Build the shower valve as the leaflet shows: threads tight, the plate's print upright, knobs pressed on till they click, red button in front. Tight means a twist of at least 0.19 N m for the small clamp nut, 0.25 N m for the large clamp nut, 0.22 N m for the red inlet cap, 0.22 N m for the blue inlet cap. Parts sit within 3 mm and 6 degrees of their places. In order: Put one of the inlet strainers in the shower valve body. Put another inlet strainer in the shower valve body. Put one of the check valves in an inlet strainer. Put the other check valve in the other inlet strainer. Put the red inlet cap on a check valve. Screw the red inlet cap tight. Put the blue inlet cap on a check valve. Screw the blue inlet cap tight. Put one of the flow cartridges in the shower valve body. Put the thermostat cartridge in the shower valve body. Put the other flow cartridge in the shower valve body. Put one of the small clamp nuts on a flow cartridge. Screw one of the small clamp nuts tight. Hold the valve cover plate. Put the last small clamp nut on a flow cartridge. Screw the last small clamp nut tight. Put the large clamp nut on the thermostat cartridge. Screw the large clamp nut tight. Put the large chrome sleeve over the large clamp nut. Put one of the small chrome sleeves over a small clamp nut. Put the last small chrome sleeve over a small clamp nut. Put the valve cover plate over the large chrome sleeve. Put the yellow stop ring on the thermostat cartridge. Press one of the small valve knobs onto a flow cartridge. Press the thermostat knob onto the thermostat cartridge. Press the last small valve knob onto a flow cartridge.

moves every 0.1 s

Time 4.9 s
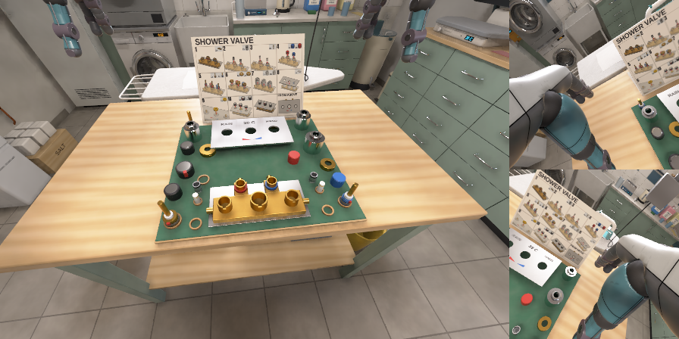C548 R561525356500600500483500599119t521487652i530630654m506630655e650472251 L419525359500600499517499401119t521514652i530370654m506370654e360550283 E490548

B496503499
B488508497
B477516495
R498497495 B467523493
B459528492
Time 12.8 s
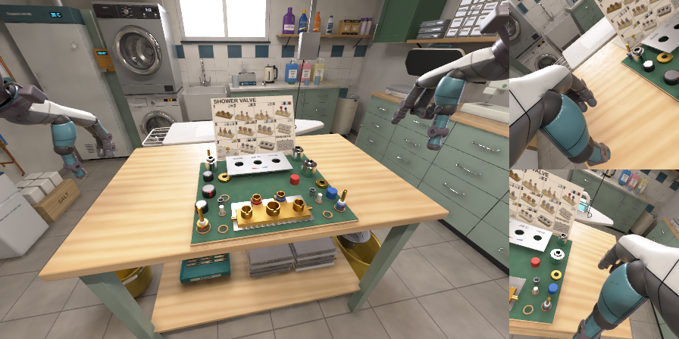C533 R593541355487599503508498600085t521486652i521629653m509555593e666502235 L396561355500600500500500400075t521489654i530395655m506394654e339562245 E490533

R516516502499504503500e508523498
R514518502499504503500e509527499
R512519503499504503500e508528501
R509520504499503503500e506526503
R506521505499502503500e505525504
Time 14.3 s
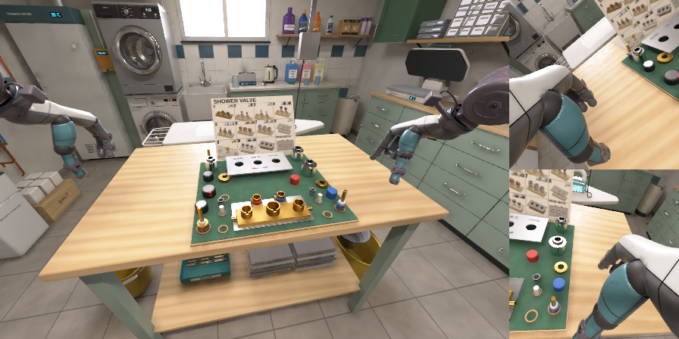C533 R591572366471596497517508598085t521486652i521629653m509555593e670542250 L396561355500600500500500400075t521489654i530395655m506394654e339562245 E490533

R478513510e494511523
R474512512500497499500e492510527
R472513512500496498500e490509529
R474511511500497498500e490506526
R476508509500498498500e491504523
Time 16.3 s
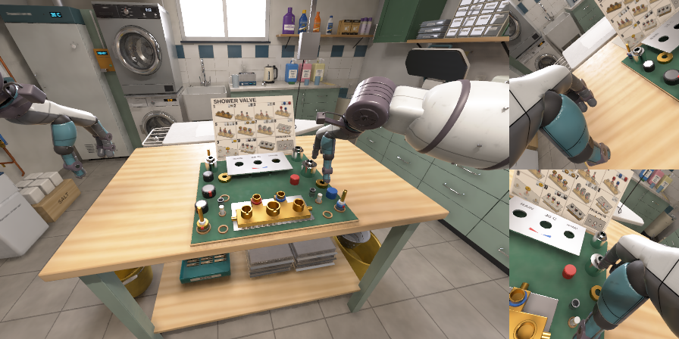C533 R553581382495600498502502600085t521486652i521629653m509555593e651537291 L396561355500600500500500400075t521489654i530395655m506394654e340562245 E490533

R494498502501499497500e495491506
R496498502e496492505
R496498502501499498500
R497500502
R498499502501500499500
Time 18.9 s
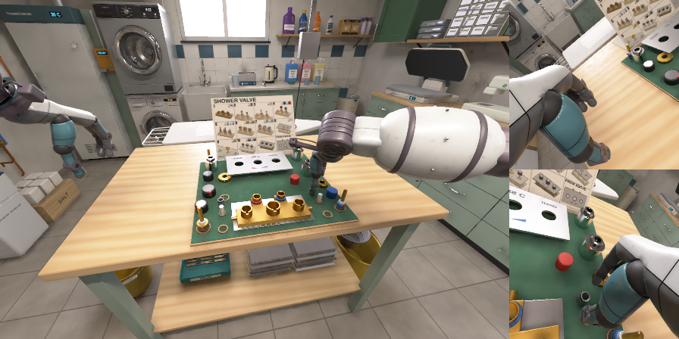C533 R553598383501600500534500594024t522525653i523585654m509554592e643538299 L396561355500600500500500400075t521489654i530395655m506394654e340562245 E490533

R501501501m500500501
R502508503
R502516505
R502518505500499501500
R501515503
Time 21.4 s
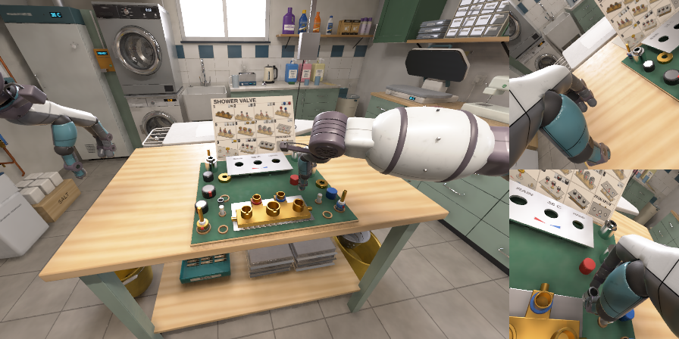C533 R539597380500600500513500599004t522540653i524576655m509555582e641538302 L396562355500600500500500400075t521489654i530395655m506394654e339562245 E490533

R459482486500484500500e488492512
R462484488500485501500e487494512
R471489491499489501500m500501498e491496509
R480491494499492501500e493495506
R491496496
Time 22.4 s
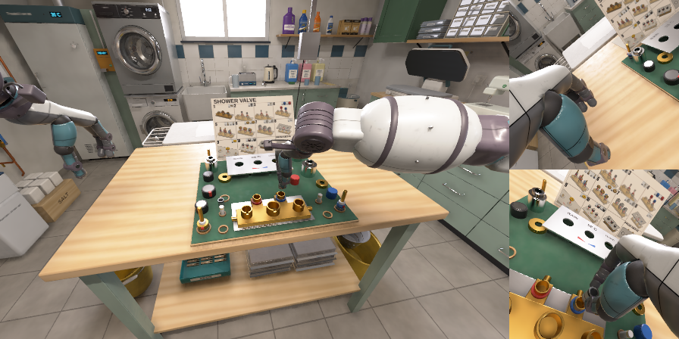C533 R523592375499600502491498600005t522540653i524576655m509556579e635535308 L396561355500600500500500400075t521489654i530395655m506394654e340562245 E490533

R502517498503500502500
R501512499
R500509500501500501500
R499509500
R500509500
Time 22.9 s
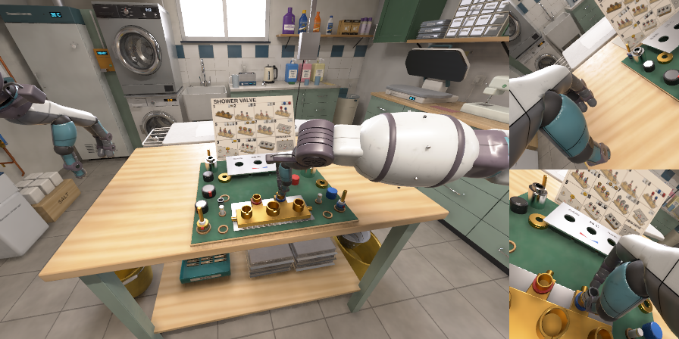C533 R523598375497600504491496600005t522540653i524576655m509556579e637540307 L396561355500600500500500400075t521489654i530395655m506394654e340562245 E490533

R500509499
R500510500
R500509500
R500506500
hold
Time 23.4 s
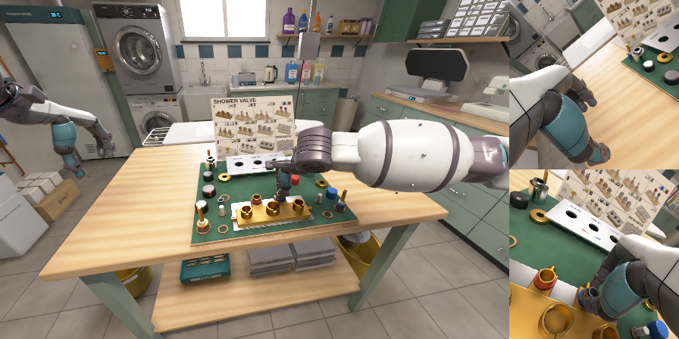C533 R523602375497600504491495599005t522540653i524576655m509556579e636542307 L396561355500600500500500400075t521489654i530395655m506394654e339562245 E490533

hold
hold
R500500501
hold
R500501500
hold
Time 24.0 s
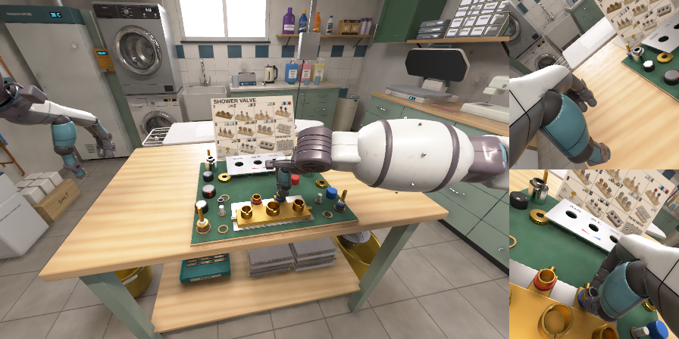C533 R523602375497600504491496600005t522540653i524576655m509556579e636542307 L396561355500600500500500400075t521489654i530395655m506394654e340562245 E490533

R500500500
hold
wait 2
Rt500507498
Rt500504499i500496499
Rt500499500i500501500
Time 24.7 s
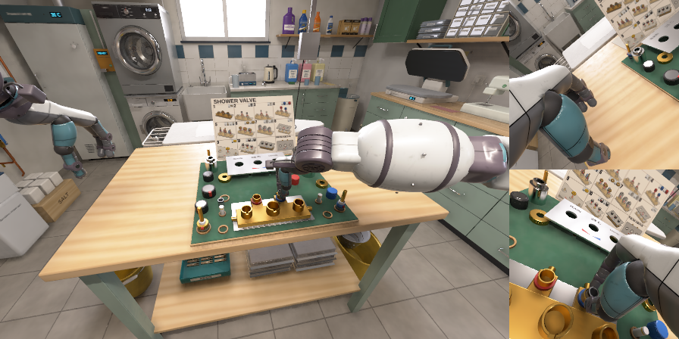C533 R523602375497600504491495600006t521540653i524576655m509556579e636542307 L396561355500600500500500400075t521489654i530395655m506394654e339562245 E490533

hold
Ri500501500
Rt500499500i500501500
Rt501498500i500501500
Rt500494500i499506500m500500501
Rt500492500i499507500m500499506
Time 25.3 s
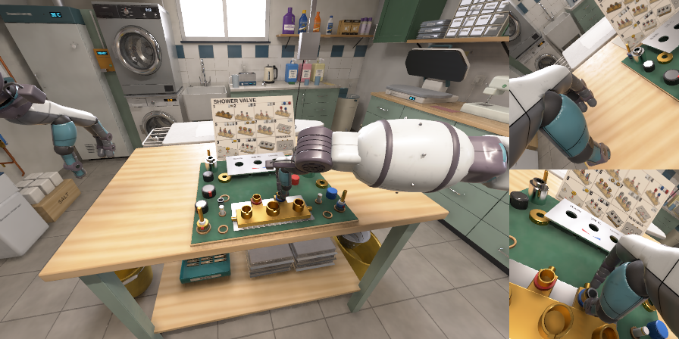C533 R523602375497600504491496600010t522536653i523579655m509556579e636542307 L396561355500600500500500400075t521489654i530395655m506394654e340562245 E490533

Rt500494500m500499505
Rm500498509
Rm500500507
Rm500500506
R499495500500499500500
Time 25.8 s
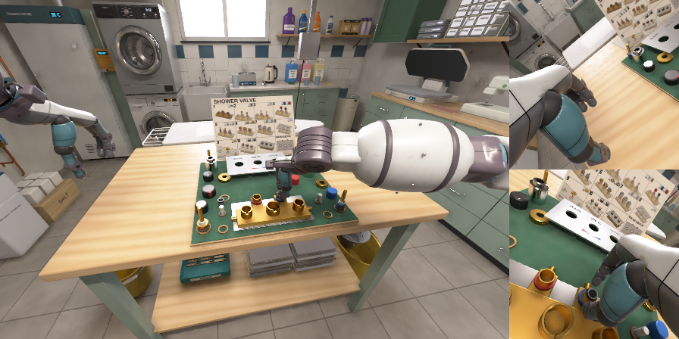C533 R523602375497600504491496600018t521531653i523585655m509554589e636542307 L396561355500600500500500400075t521489654i530395655m506394654e340562245 E490533

R498488500500497500500i500501500m500500503
R490484499500492499500t500497500i500504500
R479484498500487499500
R470488498499484499500
R465494498499483499500e482493515
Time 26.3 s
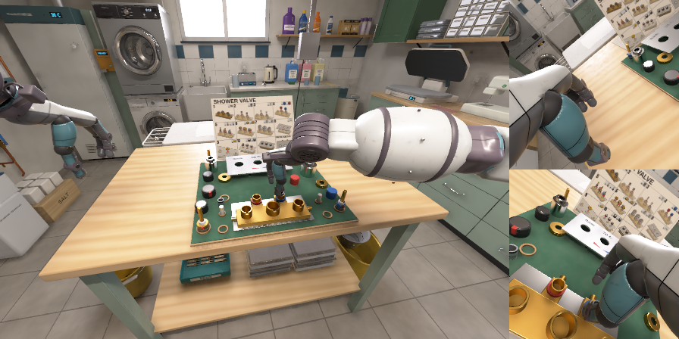C533 R515595374498600503473496596023t521528653i523589655m509554592e633539310 L396561355500600500500500400075t521489654i530395655m506394654e339562245 E490533

R462499497499483500500e480494516
R463501497499483500500
R464503497500483500500
R463505496500482500500
R463505497499482500500e476500516
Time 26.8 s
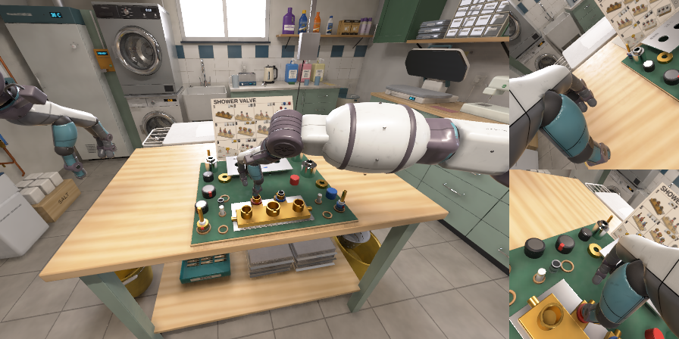C533 R494596372499600501443498582023t521528653i523589655m509554592e621539319 L396562355500600500500500400075t521489654i530395655m506394654e339562245 E490533

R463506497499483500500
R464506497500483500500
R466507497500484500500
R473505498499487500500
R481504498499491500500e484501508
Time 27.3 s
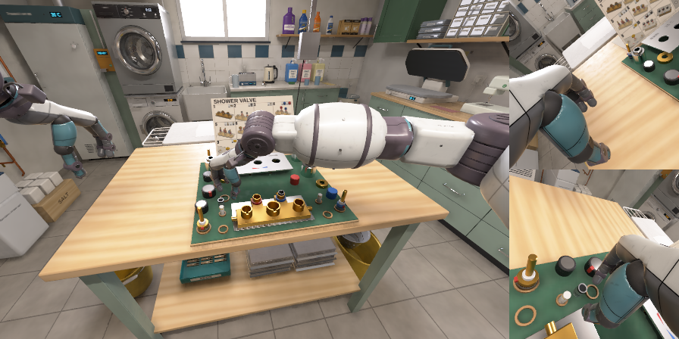C533 R476599371501600500421500561023t521528653i523589655m509554592e608540327 L396561355500600500500500400075t521489654i530395655m506394654e340562245 E490533

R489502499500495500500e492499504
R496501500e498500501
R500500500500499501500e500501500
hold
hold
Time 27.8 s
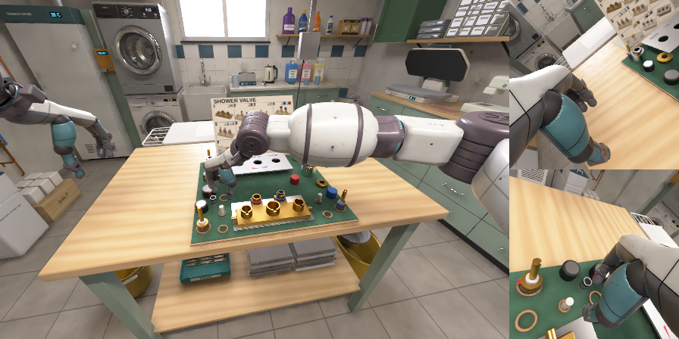C533 R473599371500600500418500557023t521528653i523589655m509554592e606539328 L396561355500600500500500400075t521489654i530395655m506394654e339562245 E490533

R499500500
R496502501500497500500
R493504503500492500500
R489506505500488500500
R487508506500485500500
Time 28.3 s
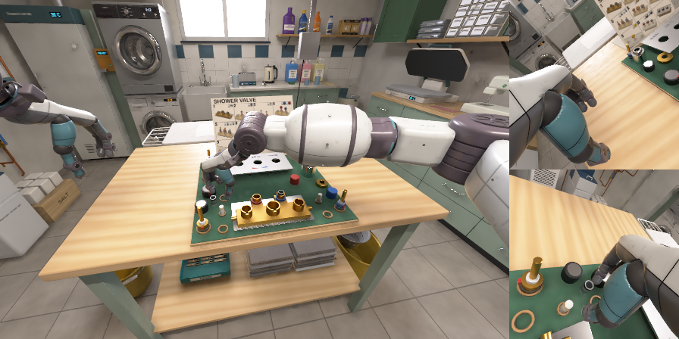C533 R470600372500600500412500548023t521528653i523589655m509554592e603541329 L396561355500600500500500400075t521489654i530395655m506394654e339562245 E490533

R486508506500484500500
R486507506500486501500e485507506
R490507504500490501500
R494508502500493500500
R498511501
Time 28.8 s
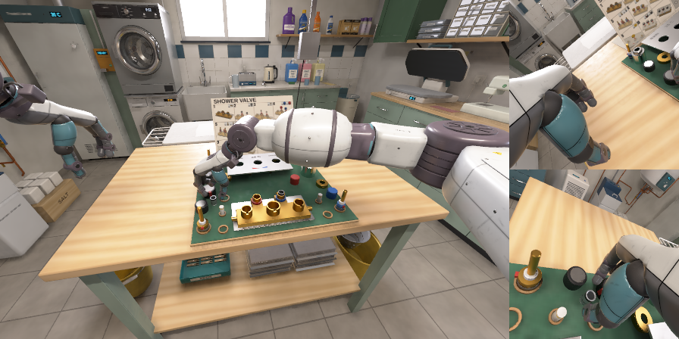C533 R464605374500600500404500526023t521528653i523589655m509554592e596545332 L396561355500600500500500400075t521489654i530395655m506394654e340562245 E490533

R500511501
R501508500
hold
hold
Rt500502500i500498500
Rt500505500i500494500
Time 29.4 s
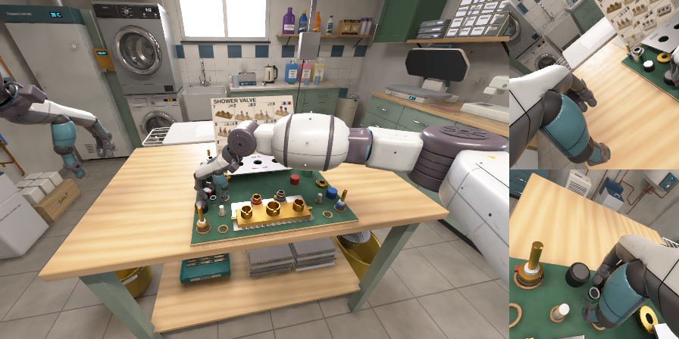C533 R464608374500600500403500526023t521528653i523589655m509554592e596547332 L396561355500600500500500400075t521489654i530395655m506394654e340562245 E490533

Rt500509500i500491500
Rt500511500i501489500
Rt500510500i501489500
Rt500507500i501494500
Rt500498500i500499500
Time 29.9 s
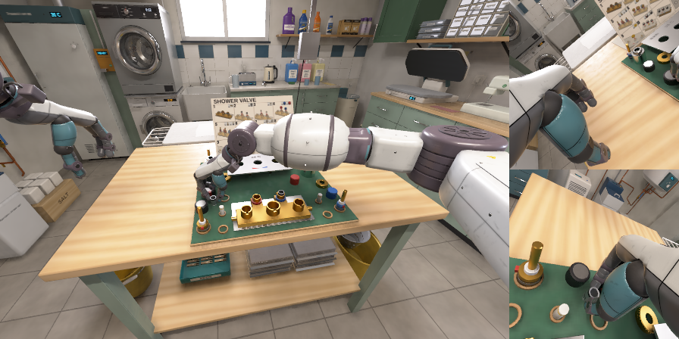C533 R464608374500600500403500526006t521539653i523577656m509554592e596547332 L396561355500600500500500400075t521489654i530395655m506394654e339562245 E490533

Rt500501499i500496498
Rt500505498i501492497m500500497
Rt501509497i501491497m500499496
R500499500t501509498
R501492500500501500500m500500496
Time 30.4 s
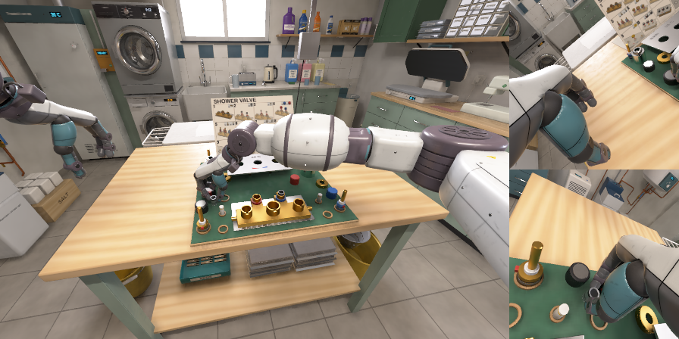C533 R464608374500600500403500526004t521539653i524575654m509553589e596547332 L396561355500600500500500400075t521489654i530395655m506394654e339562245 E490533

R504484500500503500500m500500496
R514482499500508500500m500500496e516485494
R523484498500513500500m500500496
R529485497500516500500
R532486497500517500500m500500496
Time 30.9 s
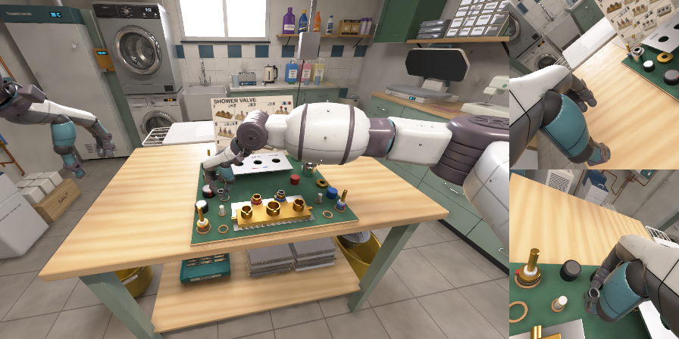C533 R473600374500600500410500543005t521539653i524575654m509554583e605541328 L396561355500600500500500400075t521489654i530395655m506394654e340562245 E490533

R533486498500517500500
R532488498500517500500e526487485
R532488498500517500500m500501498
R532488498500516499500
R531490498499516499500
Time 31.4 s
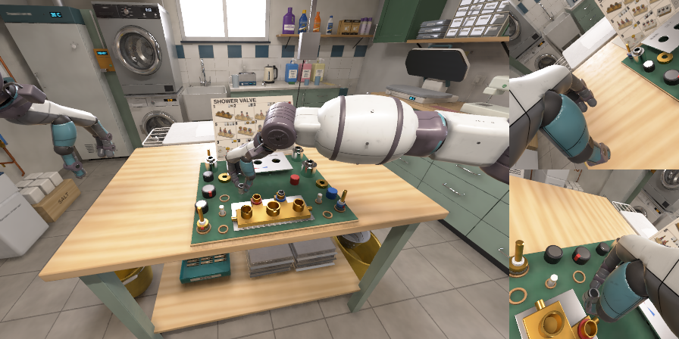C533 R491593372500600500428499570005t521539653i524575654m509555579e620536319 L396561355500600500500500400075t521489654i530395655m506394654e340562245 E490533

R528490498500515499500
R522493499500511499500
R515495499500507500500
R507498500e505495496
R502499500500501499500e499495500
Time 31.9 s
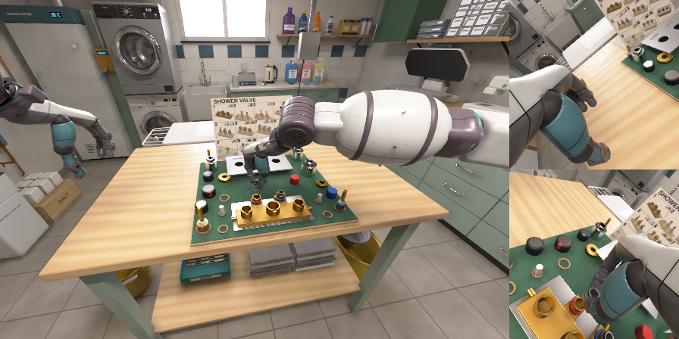C533 R501589372499600500442499582005t521539653i524575654m509555579e627534314 L396561355500600500500500400075t521489654i530395655m506394654e339562245 E490533

hold
R499500500
hold
hold
R501509500499500500500
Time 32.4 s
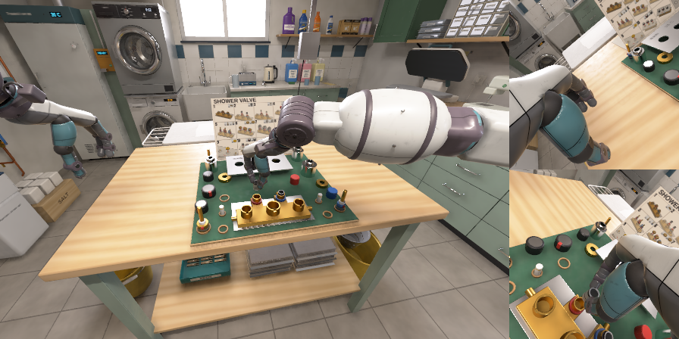C533 R501589372500600500443500582005t521539653i524575654m509555579e627534314 L396561355500600500500500400075t521489654i530395655m506394654e339562245 E490533

R501517499498500501500
R501518500498500501500
R501513500
R500510500
R500508499
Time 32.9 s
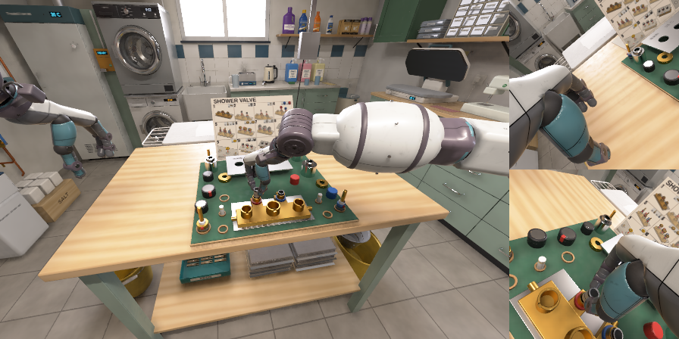C533 R502597371499600498443501582005t521539653i524575654m509555579e627538314 L396561355500600500500500400075t521489654i530395655m506394654e339562245 E490533

R500509499
R500510500e500501500
R500510500
R500508500
R500506499
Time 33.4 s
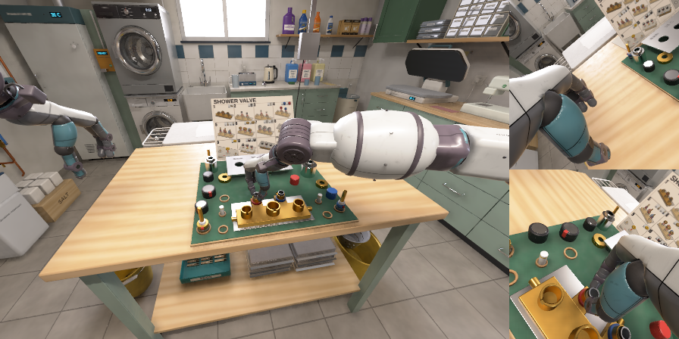C533 R502602372499600498443501582005t521539653i524575654m509555579e627540315 L396562355500600500500500400075t521489654i530395655m506394654e339562245 E490533

hold
hold
R500500500
hold
hold
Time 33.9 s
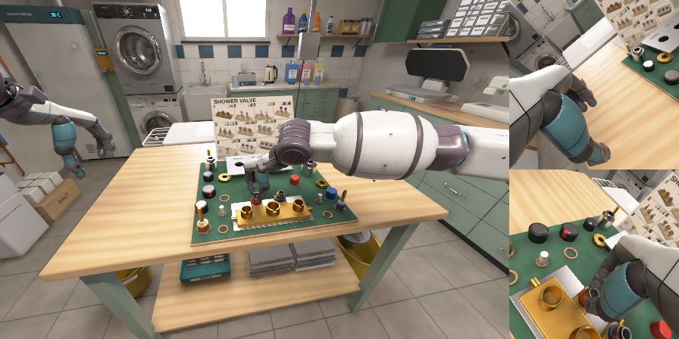C533 R502602372499600498443501582005t521539653i524575654m509555579e627540315 L396562355500600500500500400075t521489654i530395655m506394654e339562245 E490533

hold
R500500500
hold
Rt502508498i501493498m500501499
hold
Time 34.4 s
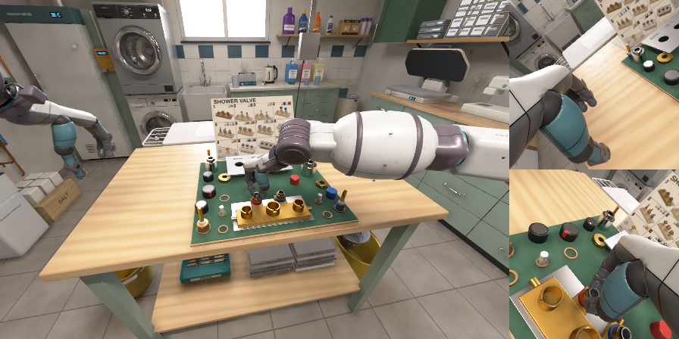C533 R502602372499600498443501582005t522539653i524575654m509555579e627540315 L396562355500600500500500400075t521489654i530395655m506394654e339562245 E490533

hold
Rt501504499i501497499
Rt499500500i500501500m500499501
Rt500499500
hold
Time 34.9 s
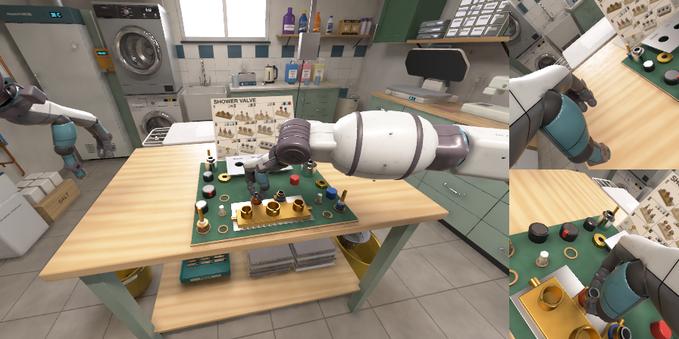C533 R502602372499600498443501582007t521538653i524577655m509555579e627540315 L396562355500600500500500400075t521489654i530395655m506394654e339562245 E490533

Rt500499500i500501500
Rt500498500
Rt500494500i499506500m500500501
Rt500493500i499508500m500499507
Rt500495500m500500507
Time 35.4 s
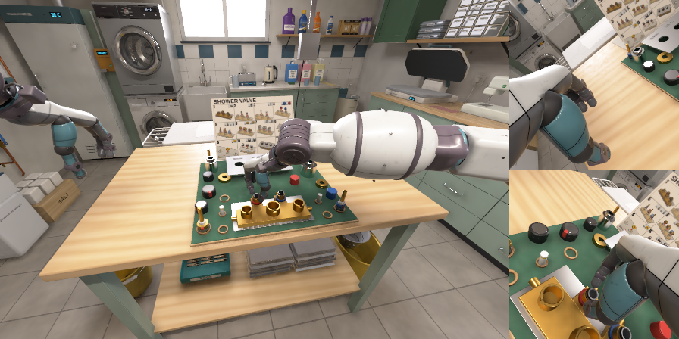C533 R502602372499600498443501582016t521532653i523583655m509554583e627540315 L396562355500600500500500400075t521489654i530395655m506394654e339562245 E490533

Rm499500508
Rm499500507
Rm500500503
R498495499500501500500m500500503
R494486497500502500500m500501503
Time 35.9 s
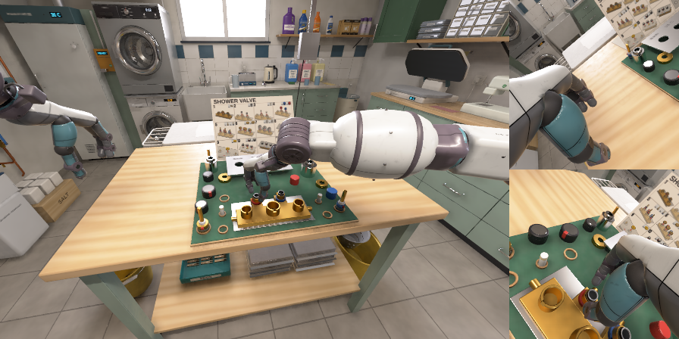C533 R501600371499600498443501582018t521531653i523586655m509554591e627539315 L396562355500600500500500400075t521489654i530395655m506394654e339562245 E490533

R481484492500504500500
R464489485500506500500e470493520
R453496480500508499500e460494526
R451501479501508499500e455495526
R459504482501507499500e458498522
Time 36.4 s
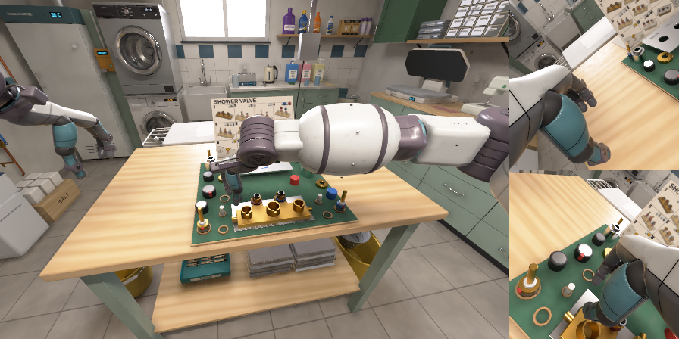C533 R481597363500600499454501589019t521531653i523586655m508555593e611537325 L396562355500600500500500400075t521489654i530395655m506394654e340562245 E490533

R471504487501505499500e467500516
R484503492e481502509
R494499497e492500503
R499500499500500501500e499499500
Re502499499
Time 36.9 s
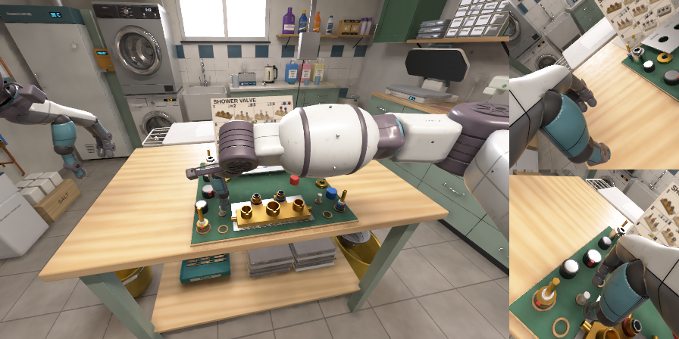C533 R474598360500600499458500591019t521531653i523586655m508555593e601536330 L396561355500600500500500400075t521489654i530395655m506394654e339562245 E490533

hold
hold
R499505502
R498511506
R498515506
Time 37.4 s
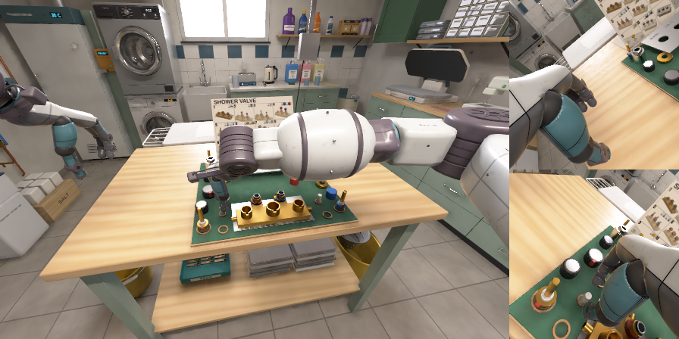C533 R474601361500600499457501590019t521531653i523586655m508555593e601538330 L396562355500600500500500400075t521489654i530395655m506394654e339562245 E490533

R499515504
R499513502
R500511500
R500508500
hold
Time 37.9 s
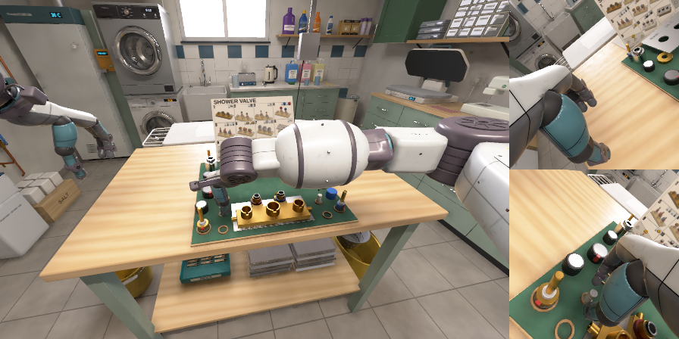C533 R473607362500600499457501590019t521531653i523586655m508555593e600542330 L396562355500600500500500400075t521489654i530395655m506394654e339562245 E490533

hold
Rt500501500i500499500
Rt500504500i500496500
hold
Rt500504500i500496500
Rt500503500i500496500
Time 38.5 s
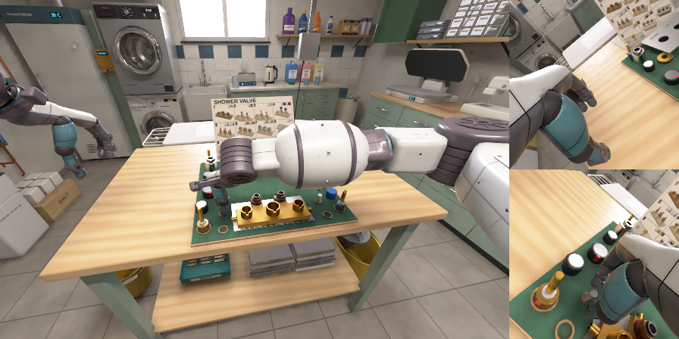C533 R473607362500600499457500590013t521535653i523582655m508555593e600542330 L396562355500600500500500400075t521489654i530395655m506394654e339562245 E490533

Rt500503500i501496500
Rt500503500i501495500
Rt500503500i501495500
Rt500503500i500496500
Rt500503500i500496500
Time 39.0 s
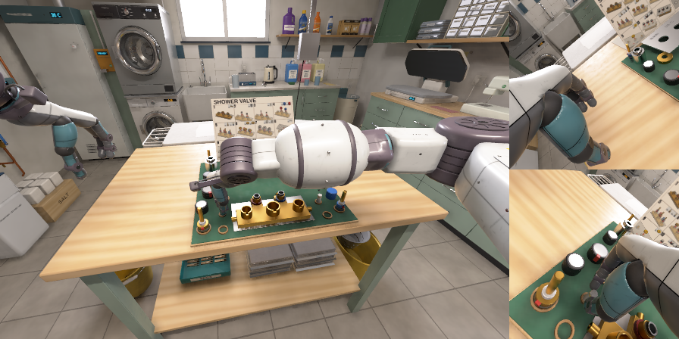C533 R473607362500600499457500590005t522539653i524575655m508555593e600542330 L396562355500600500500500400075t521489654i530395655m506394654e339562245 E490533

Rt500503500i500496500
Rt500503500i501496500
Rt500501500i500499500
Rt500502499i501497499m500500499
Rt500506498i501494498m500499496
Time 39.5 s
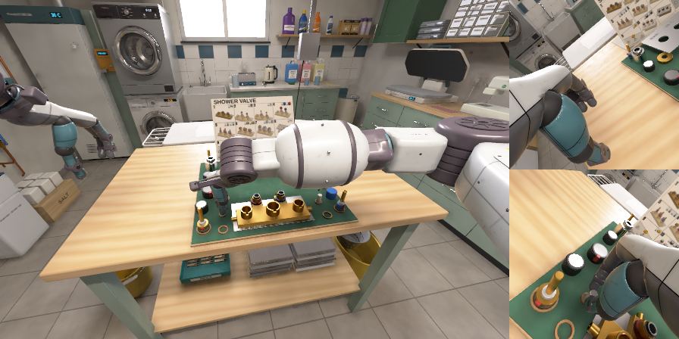C533 R473607362500600499457500590002t522541653i524572655m508555593e600542330 L396562355500600500500500400075t521489654i530395655m506394654e339562245 E490533

Rt500509498i501491497
R501498500m500500496
R502490500t501508498m500500496e502491499
R506482502i501491498m500500496
R517478506m500500496
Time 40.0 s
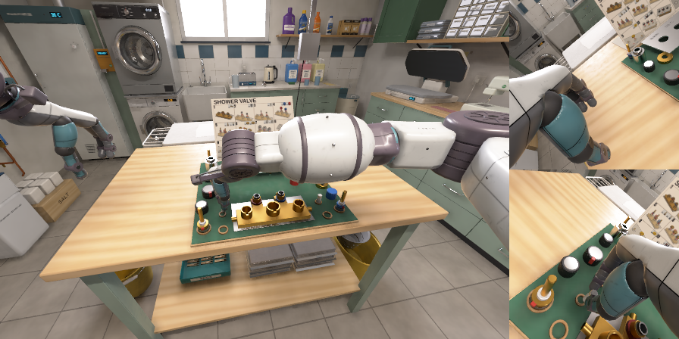C533 R476602363500600500457500590000t521542653i524572655m509554586e602539330 L396562355500600500500500400075t521489654i530395655m506394654e340562245 E490533

R529477510500500499500m500500496
R537476514e533486483
R539476515t502508498m500500496e534487481
R538479513500500500500e531491481
R534482512e528495482
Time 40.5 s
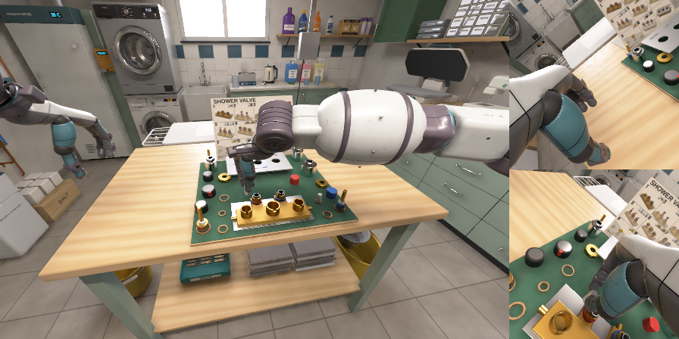C533 R495589369500600500457500590001t521542653i524571655m509555580e618533320 L396561355500600500500500400075t521489654i530395655m506394654e339562245 E490533

R526486510m500501498e520495486
R517491506
R508497502
R502498502
hold
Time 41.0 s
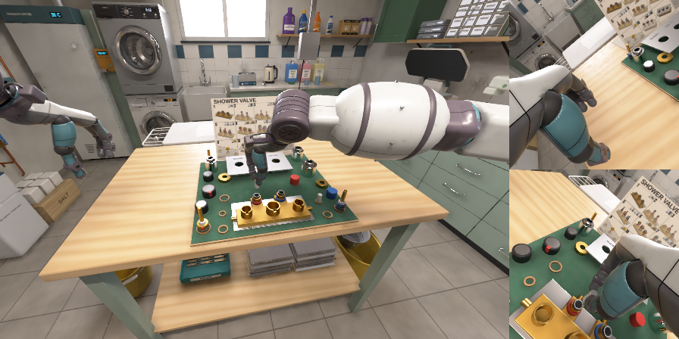C533 R502586372500600500457500590001t521542653i524571655m509556579e625532316 L396561355500600500500500400075t521489654i530395655m506394654e339562245 E490533

hold
R501509499500500501500
R501518499500500502500
R501519500500500502500
R500513500501500502500
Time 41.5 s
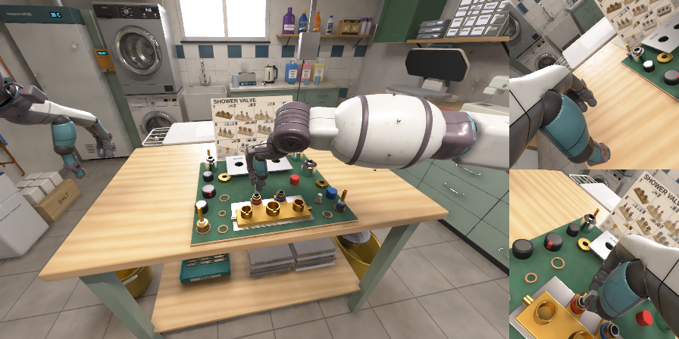C533 R502592372498600500457499590001t521542653i524571655m509556579e625535315 L396561355500600500500500400075t521489654i530395655m506394654e339562245 E490533

R500510500
R500510499
R500511500
R500513500e500502500
R500513500
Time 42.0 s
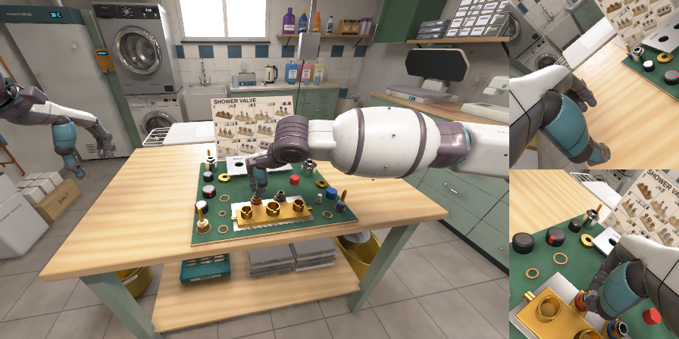C533 R502599372497600500457498590001t521542653i524571655m509556579e626539315 L396562355500600500500500400075t521489654i530395655m506394654e339562245 E490533

R500510500
R500506500
hold
R500502500
hold
R500500500
hold
